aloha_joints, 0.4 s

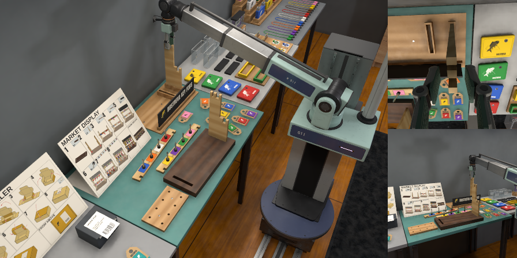R joints 93 104 215 211 0 -103 -3, 4 -860 1096, 0 0 -100, -100 0 0, 34. Torso joints 626. Base. Camera 1497 107 2148, -64 -35 -68, -48 87 0
[1.624, 1.808, 0.215, 0.211, 0.000, -1.806, -0.052, 0.36, 0.626, 0.000, 0.000, 0.000]

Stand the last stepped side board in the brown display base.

[1.624, 1.758, 0.210, 0.207, 0.000, -1.755, -0.052, 0.36, 0.626, 0.000, 0.000, 0.000]
